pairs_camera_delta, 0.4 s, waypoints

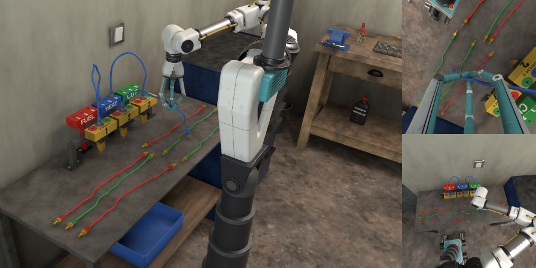R -119 -106 1583, -8 85 53, -89 -30 35, 0, tips 0 -4 200, 5 3 201, -4 4 201. Base. Camera 929, 8 -84 -53

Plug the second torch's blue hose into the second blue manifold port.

position x=+0 y=+8 z=+5 grip=+15 thumb thumb_x=+0 thumb_y=+14 thumb_z=-5 index index_x=-18 index_y=-10 index_z=-8 middle middle_x=+18 middle_y=-12 middle_z=-8 | base forward=+0 left=+0 turn_left=+0.0
